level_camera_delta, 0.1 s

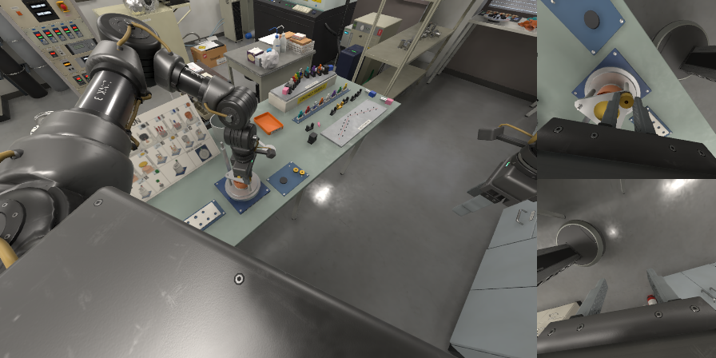R 460 366 191, 0 100 0, 80 0 60, 69. L -76 546 379, 0 100 0, -22 0 -98, 23. Base. Camera 1547, 0 83 57, 100 0 0

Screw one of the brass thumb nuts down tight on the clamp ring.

R500500500 L501500499500553500490 B500500500
